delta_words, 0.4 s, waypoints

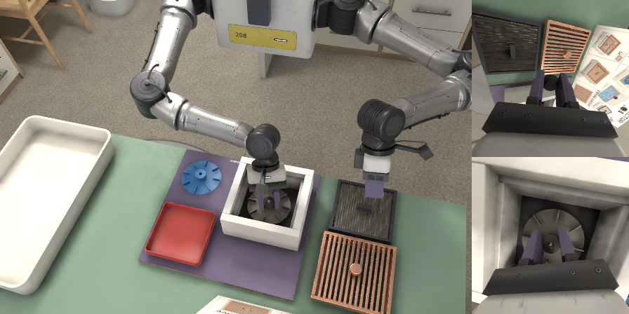R 5 1003 574, 4 86 -51, -100 0 -7, 29. L 245 874 527, 0 91 -41, -27 -39 -88, 23. Base. Camera 1062, -7 81 59, 100 8 0

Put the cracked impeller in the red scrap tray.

R up 17 close 29 L right 0 close 23 B500500500
